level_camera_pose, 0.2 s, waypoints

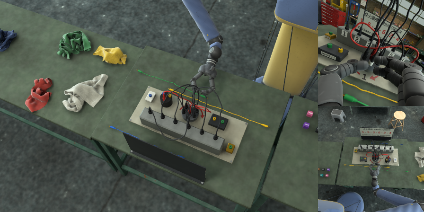R 84 1646 953, -40 24 -89, -89 -34 31, 12, tips 0 -18 158, 15 17 159, -15 16 159. Base. Camera 2623, -8 88 47, 100 9 0
R521911488460524411411466531012t500500500i500500500m500500500 B500500500

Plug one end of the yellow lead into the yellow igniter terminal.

R527910487463534414420441512014t500499502i500501502m500501502
